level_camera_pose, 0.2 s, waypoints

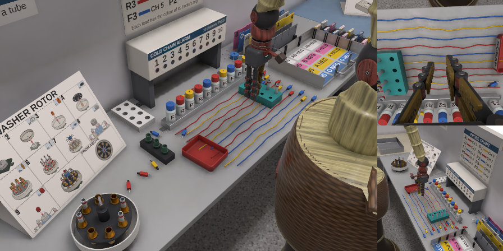R 225 722 1017, 0 100 0, -68 -1 -73, 24. Base. Camera 871, 0 65 76, 100 0 0
R556680504500600500432499427024 B500500500

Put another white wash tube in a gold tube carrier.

R567682518501600501432501427024
